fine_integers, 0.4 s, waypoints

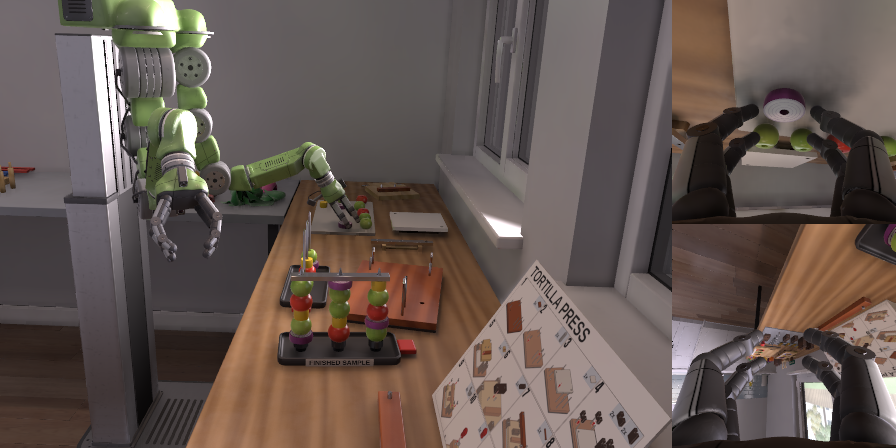R 273 -609 247, 26 -64 -72, 93 38 0, 44, tips 18 -30 147, 18 30 147, -18 30 146, -18 -30 147. L 559 304 39, 51 14 -85, -25 97 0, 57, tips 19 37 147, 18 -36 147, -18 -37 146, -18 37 146. Base. Camera 537 -1549 585, -1 96 -29, 100 2 2
27331,-60876,24732,13691,20348,-5530,4414,1811,-3015,14666,1842,2999,14667,-1842,2960,14641,-1842,-3005,14687,55950,30422,3930,-3296,25652,973,5697,1859,3667,14664,1842,-3630,14692,-1842,-3697,14634,-1842,3670,14630,0,0,0

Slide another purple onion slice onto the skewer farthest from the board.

27352,-60884,24720,13689,20348,-5534,4431,1811,-3021,14664,1842,2953,14659,-1842,2959,14634,-1842,-3011,14681,55983,30454,3848,-3288,25638,970,3910,1859,2640,14665,1842,-2612,14692,-1842,-2680,14635,-1842,2652,14631,1,1,0
